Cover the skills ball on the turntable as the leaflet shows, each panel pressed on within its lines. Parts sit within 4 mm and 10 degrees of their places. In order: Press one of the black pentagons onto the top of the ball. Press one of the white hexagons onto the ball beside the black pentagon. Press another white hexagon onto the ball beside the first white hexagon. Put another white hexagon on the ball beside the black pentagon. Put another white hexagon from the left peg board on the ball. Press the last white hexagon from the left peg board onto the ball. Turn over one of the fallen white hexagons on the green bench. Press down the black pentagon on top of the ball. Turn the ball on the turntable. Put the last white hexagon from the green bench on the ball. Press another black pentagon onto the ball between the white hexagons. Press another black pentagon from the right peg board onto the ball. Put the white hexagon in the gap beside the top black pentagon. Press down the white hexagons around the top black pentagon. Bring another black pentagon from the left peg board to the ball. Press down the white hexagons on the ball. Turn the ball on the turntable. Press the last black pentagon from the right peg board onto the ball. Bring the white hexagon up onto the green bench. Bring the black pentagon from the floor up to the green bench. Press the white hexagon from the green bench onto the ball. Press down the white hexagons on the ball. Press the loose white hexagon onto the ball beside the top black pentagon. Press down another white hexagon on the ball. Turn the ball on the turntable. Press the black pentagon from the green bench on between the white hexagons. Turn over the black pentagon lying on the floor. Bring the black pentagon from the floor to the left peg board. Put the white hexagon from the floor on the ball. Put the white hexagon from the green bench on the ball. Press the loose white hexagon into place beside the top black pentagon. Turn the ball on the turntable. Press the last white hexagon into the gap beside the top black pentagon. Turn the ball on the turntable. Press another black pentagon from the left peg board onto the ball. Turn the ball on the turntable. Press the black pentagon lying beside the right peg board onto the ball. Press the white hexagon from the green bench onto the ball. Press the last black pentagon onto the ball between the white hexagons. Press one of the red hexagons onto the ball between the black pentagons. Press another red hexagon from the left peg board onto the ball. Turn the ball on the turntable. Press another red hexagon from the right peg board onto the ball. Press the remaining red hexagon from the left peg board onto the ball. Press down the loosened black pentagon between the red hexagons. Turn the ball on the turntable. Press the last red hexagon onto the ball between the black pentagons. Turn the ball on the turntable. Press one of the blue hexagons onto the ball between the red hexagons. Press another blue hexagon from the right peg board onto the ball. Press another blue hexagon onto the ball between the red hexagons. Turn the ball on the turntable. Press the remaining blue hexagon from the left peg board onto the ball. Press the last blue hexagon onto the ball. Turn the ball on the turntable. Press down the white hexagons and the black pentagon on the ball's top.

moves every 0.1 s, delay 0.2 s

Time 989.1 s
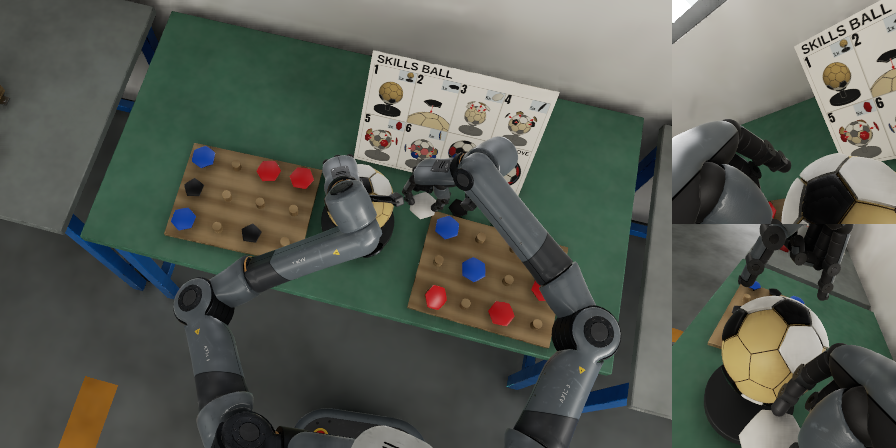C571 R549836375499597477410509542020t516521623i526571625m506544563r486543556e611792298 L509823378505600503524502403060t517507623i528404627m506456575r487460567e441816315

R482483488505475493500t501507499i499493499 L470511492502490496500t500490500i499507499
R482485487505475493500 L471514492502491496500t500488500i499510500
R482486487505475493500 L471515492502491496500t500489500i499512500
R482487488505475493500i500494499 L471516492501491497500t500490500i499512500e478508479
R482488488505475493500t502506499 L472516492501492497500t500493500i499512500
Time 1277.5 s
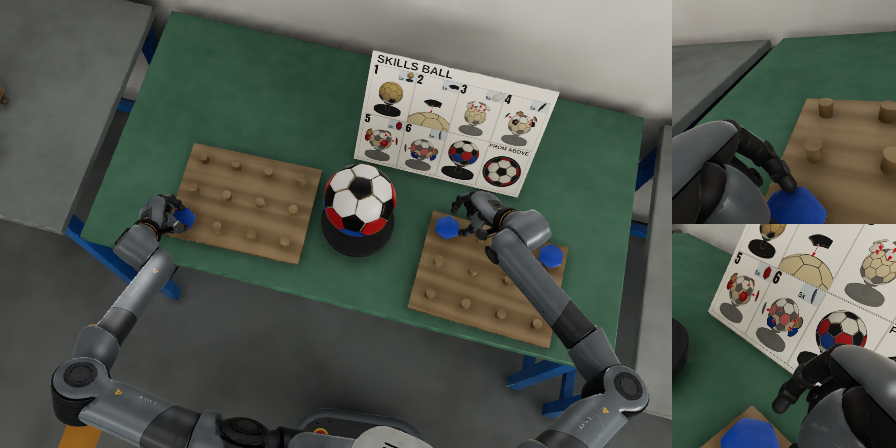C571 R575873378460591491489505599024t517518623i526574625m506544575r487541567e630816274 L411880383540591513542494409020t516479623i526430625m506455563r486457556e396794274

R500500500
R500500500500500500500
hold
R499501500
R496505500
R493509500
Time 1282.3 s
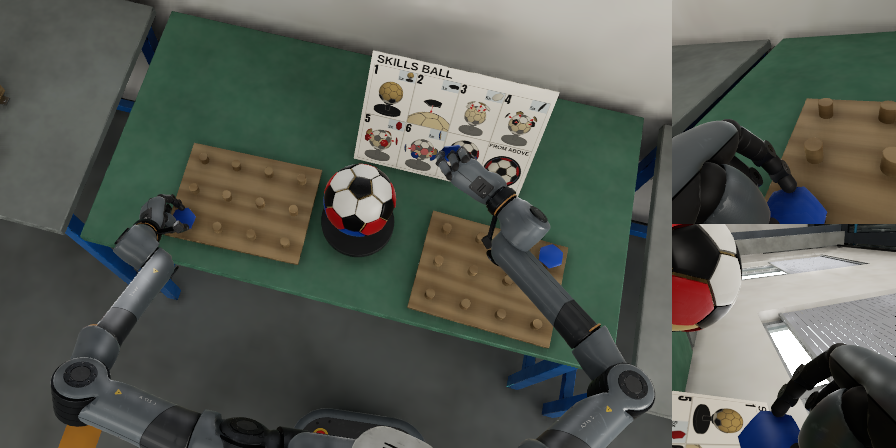C571 R564829397481550585418445514020t515521623i526570625m506545564r486543556e631812275 L411880383540591513542494409020t516479624i526429625m506455564r486457557e396794274

R482499482516484487500t502512497i499488497 Lt501489498i499510498
R482502481516484487500t502511498i499489497
R483506479516484486500t502510498i499490497
R484510477515483486500i499491498 Lt501490498i499509498
R485514476514482486500i499490498 Lt501491498
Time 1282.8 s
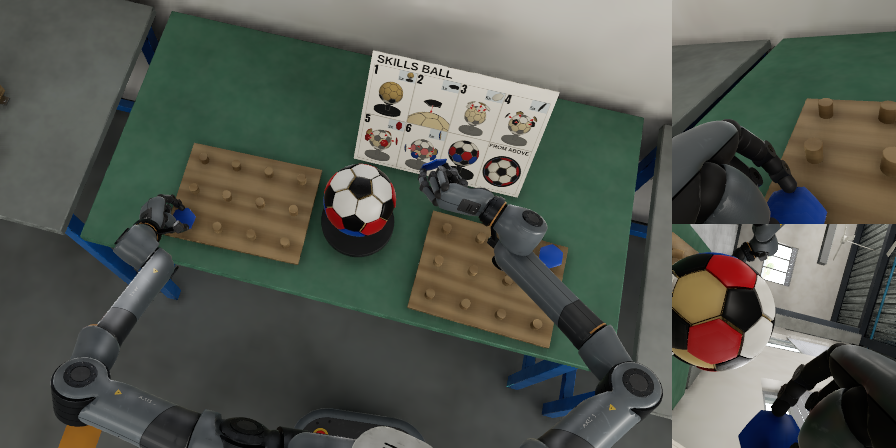C571 R554827388465527590409469474020t515521623i526571625m506545564r486543556e632807275 L411880383540591513542494409020t516479624i526429625m506455564r486457557e396794274

R486517475513482485500t502513498i499487497 Li499508498
R487521474513482485500
R489524475512482486500 Lt501489499i499510498
R491526478510483486500t502512498i499489497 Lt501487498i499512497
R491525482508485487500t502510498i499490498 Lt502486498i499513497
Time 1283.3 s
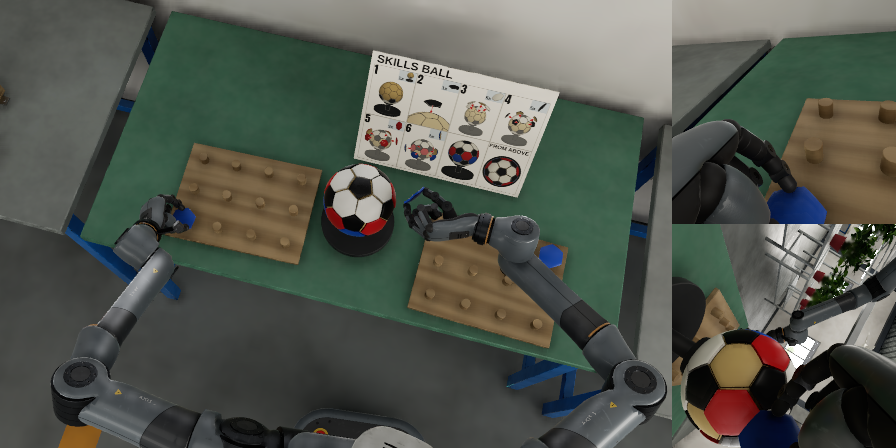C571 R545835373442517580420506441020t515521624i526571625m506545564r486543556e633804275 L411880383540591513542494409020t516479623i526429625m506455564r486457557e396794274

R490523488506487490500t502509498i499491498 Lt502487497i499512497
R490521495504490492500t502508498i499492498 Lt501489498i499511498
R491515501502494495500t502506499i500494499 Lt501490498i499509498
R492509504501497498500t502504499i500496499r500500501 Lt501491498
R495504503500499499500m500500501r500499502 Lt501492499i499507498
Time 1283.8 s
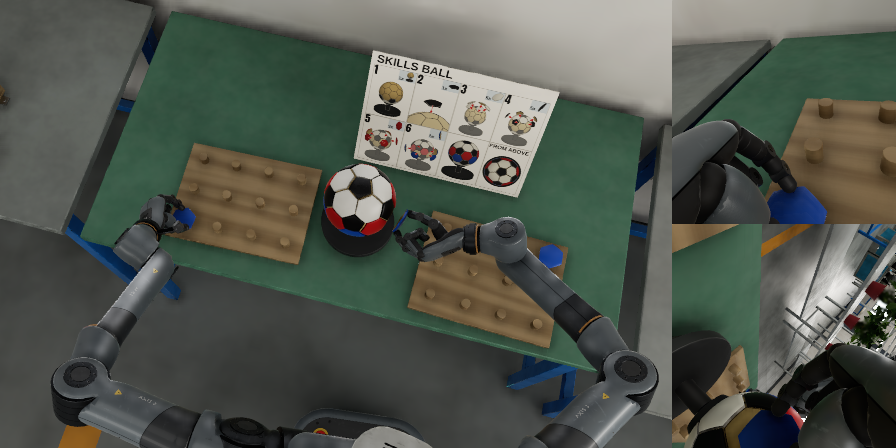C571 R540848365428519566439528426020t516521623i526571625m506545564r486543556e630803279 L411880383540591513542494409020t516479624i526429625m506455564r486457557e396794274

Rm500500502 Lt501493499
Rt501506500i500494499 Lt501492499
Rt501507499i500493498m500501500r500500499 Lt501489498i499510498
R500500501m500500499 Lt501486497i499513497
R498504502500500502500m500500498
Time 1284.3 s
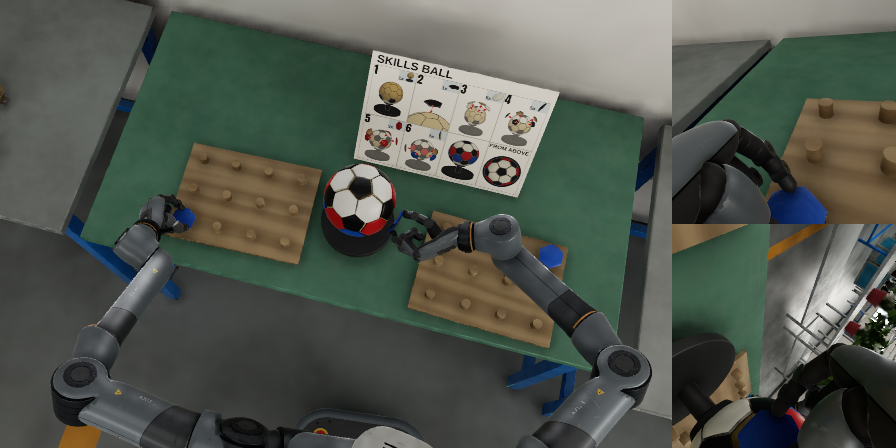C571 R538849366427520565441529425021t517521623i526571625m506545566r487542558e628804281 L411880383540591513542494409020t516479624i526429625m506455564r486457557e396794274

R495508503501500504500r500501499
R493508503501500505500
R494507502501500504500
R495504502 Lt501488498i499512497
R497501502
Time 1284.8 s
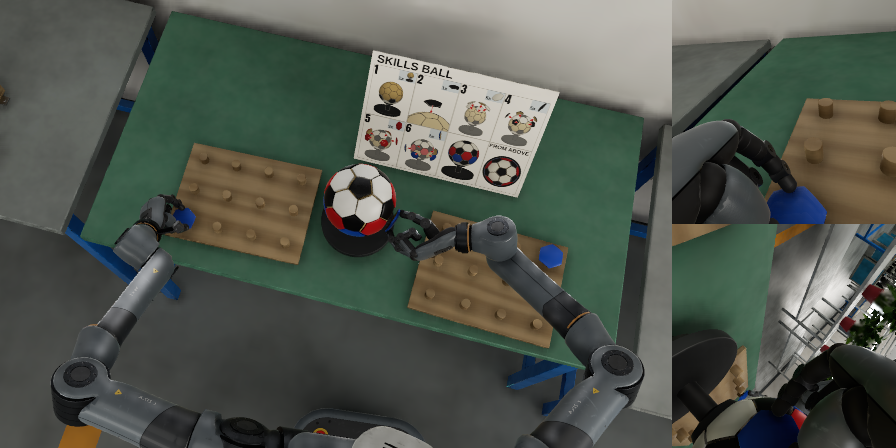C571 R536852367426515565439527425021t516520623i526571624m506545564r486543557e627808282 L411880383540591513542494409020t516479623i526429625m506455564r486457557e396794274

Li499511497
R499500501
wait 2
Lt502487497i499512497
R499500501501501500500
R498499501
R498499501 Lt502486498i499513497
